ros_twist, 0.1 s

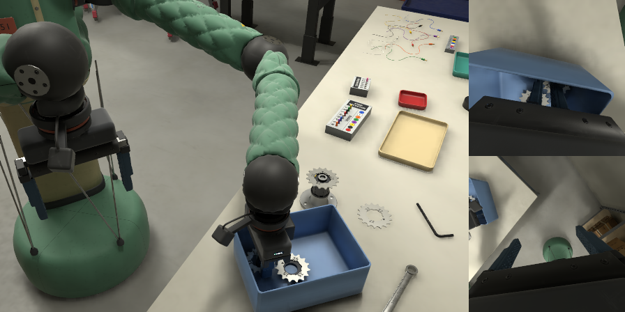R 887 -8 244, 0 0 -100, 0 -100 0, 110. L 974 249 16, 0 0 -100, -97 22 0, 15. Camera 1383 -39 690, -67 37 -64, 48 88 1

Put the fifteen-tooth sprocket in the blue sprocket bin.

right_twist: {linear: {x: 0.000, y: 0.000, z: 0.000}, angular: {x: 0.00, y: 0.00, z: 0.00}}
right_gripper: {position: 0.110}
left_twist: {linear: {x: 0.000, y: 0.000, z: 0.000}, angular: {x: 0.00, y: 0.00, z: 0.00}}
left_gripper: {position: 0.012}
